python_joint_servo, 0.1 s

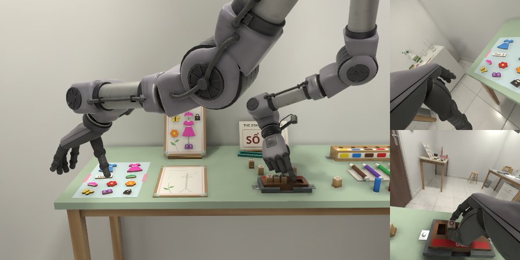R joints -10 27 75 65 -98 -98, 155 -368 43, -43 4 -90, -6 100 8, 7, tips 14 30 124, 22 60 125, 5 45 63, -12 43 55, -28 40 50. L joints 30 -16 51 158 46 -166, 623 -3 150, 0 0 -100, -100 0 0, 96, tips 15 12 123, 26 -105 124, 5 -106 125, -16 -106 122, -40 -102 103. Torso joints 652. Base. Camera 96 571 477, 36 -89 -30, -93 -37 -2
right.servo_j([-0.183, 0.474, 1.301, 1.137, -1.718, -1.719])
right.gripper.move(0.007)
right.move_thumb(0.014, 0.030, 0.124)
right.move_index(0.022, 0.060, 0.125)
right.move_middle(0.005, 0.045, 0.063)
right.move_ring(-0.012, 0.043, 0.055)
right.move_little(-0.028, 0.040, 0.050)
left.servo_j([0.529, -0.271, 0.890, 2.763, 0.806, -2.905])
left.gripper.move(0.096)
left.move_thumb(0.015, 0.012, 0.123)
left.move_index(0.026, -0.105, 0.124)
left.move_middle(0.005, -0.106, 0.125)
left.move_ring(-0.016, -0.106, 0.122)
left.move_little(-0.040, -0.102, 0.103)
torso.move(0.652)
base.move(0.000, 0.000, 0.000)

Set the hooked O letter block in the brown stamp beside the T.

right.servo_j([-0.176, 0.468, 1.283, 1.129, -1.716, -1.730])
right.gripper.move(0.000)
right.move_thumb(0.018, 0.049, 0.117)
right.move_index(0.020, 0.039, 0.117)
right.move_little(-0.028, 0.041, 0.050)
